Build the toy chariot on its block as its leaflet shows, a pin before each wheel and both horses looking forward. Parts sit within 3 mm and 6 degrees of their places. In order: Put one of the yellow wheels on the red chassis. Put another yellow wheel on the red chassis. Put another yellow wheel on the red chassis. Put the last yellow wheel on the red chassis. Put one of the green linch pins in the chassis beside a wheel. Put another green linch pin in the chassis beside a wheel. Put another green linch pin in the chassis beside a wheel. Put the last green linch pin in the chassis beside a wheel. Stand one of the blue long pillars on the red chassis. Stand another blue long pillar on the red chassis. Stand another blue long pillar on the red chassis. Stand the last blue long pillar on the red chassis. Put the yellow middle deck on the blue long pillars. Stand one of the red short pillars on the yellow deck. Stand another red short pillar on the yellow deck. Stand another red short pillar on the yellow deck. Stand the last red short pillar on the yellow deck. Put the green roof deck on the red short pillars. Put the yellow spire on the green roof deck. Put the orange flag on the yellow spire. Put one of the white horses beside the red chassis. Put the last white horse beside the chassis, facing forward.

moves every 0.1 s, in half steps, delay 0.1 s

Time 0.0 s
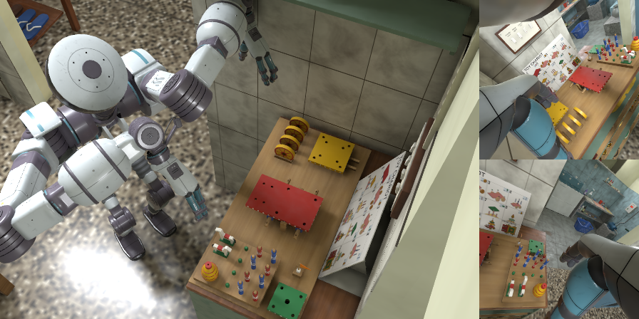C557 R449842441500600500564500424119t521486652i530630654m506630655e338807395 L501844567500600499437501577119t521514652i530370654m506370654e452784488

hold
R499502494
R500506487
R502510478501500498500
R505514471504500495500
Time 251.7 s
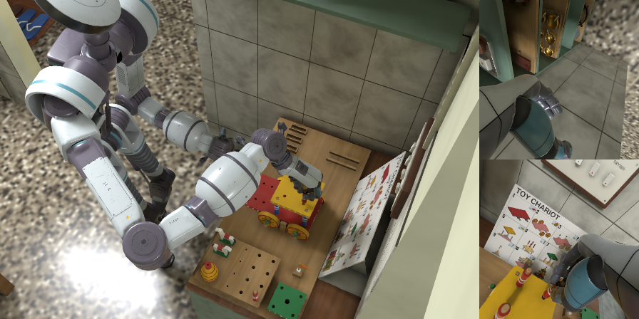C557 R538867459502600499590497457005t522543652i534568654m508569654e426825393 L473967583482534592430430512056t522481653i530404655m506404654e375920600

R500508500
R500508500
R500508500
R500508500
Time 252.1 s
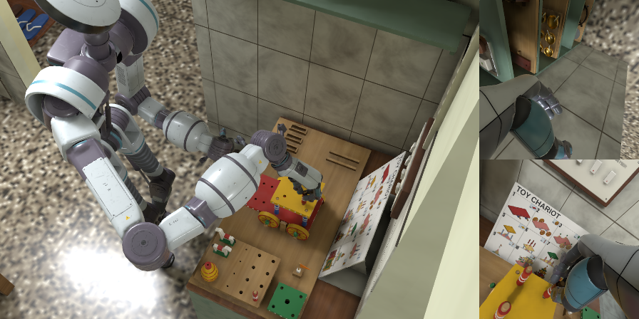C557 R538869459502600499590497457005t522543652i534568654m508569654e426826393 L473967583482534592430430512056t522481653i530404655m506404654e375920600

R500508500
R500508500
R500508500
R500508500
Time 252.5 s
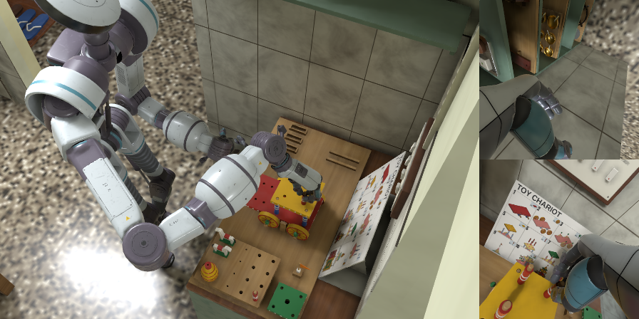C557 R538870459502600499590497457005t522543652i534568654m508569654e426827393 L473967583482534592430430512056t522481653i530404655m506404654e375920600

R500508500
hold
R500502500
hold
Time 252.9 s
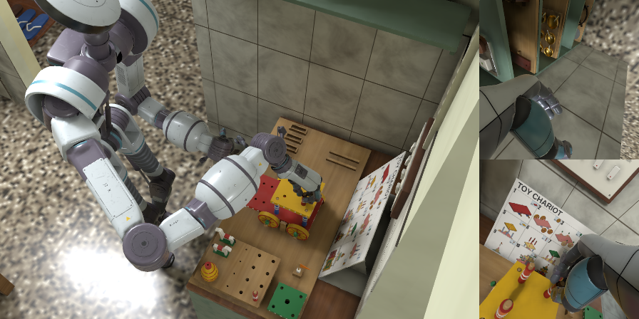C557 R538871459502600499590497457005t522543652i534568654m508569654e426827393 L473967583482534592430430512056t522481653i530404655m506404654e375920600

hold
Rt500507498i499496499m500496498
Rt500499500i500499500m500499500
Ri500501500m500501500
hold
Rt500500499i500501500m500502500
Rt500499500i500501500
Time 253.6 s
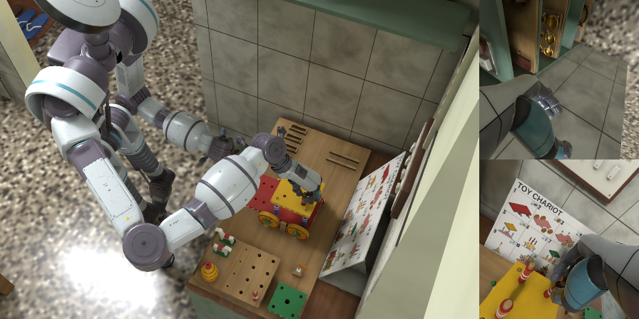C557 R538872459502600499590497457009t522541652i534570655m508571654e426827393 L473967583482534592430430512056t522481653i530404655m506404654e375920600

Rt500495500i500505500m500506500
Rt500494501i500509500m500508500
Rt500496501i499507500
Rt500499500m501502500
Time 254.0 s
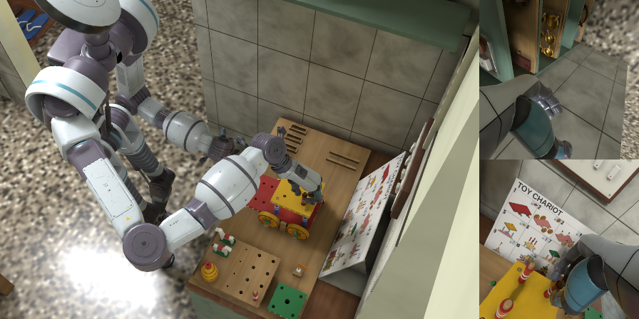C557 R538872459502600499590497457020t522537653i534576655m508577654e426827393 L473967583482534592430430512056t522481653i530404655m506404654e375920600

R500486500t500501500
R500460500t500502500
R496442495e502470494
R488446486e491468488
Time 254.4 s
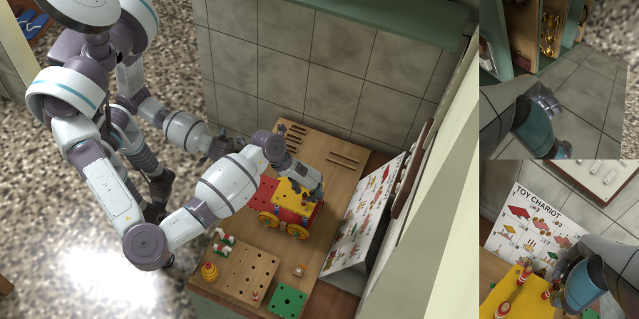C557 R538867459503600499590497457021t522537653i534578655m509578654e426826393 L473967583482534592430430512056t522481653i530404655m506404654e375920600

R475474463t500499500i500502500m500502500
R461508437
R449540415i500501500
R445554404502500501500e407508453
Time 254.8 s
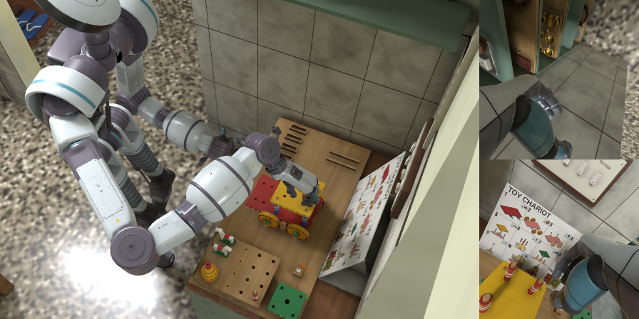C557 R531865448502600498590497457023t522537653i534580655m509580654e416823386 L473968583482534592430430512056t522481653i530404655m506404654e375920600

R443556403t500499500e402504457
R442558405e401504461
R441558406502500501500e402504467
R441560403e404500471
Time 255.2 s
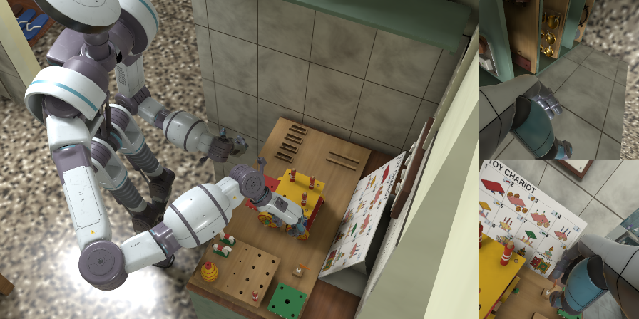C557 R520877428502600499590498457024t522536653i534580655m509580654e395824378 L473967583482534592430430512056t522481653i530404655m506404654e375920600

R442558402e406496475
R442560402e409494480
R441560403500500503500e415492485
R443558403e420490489
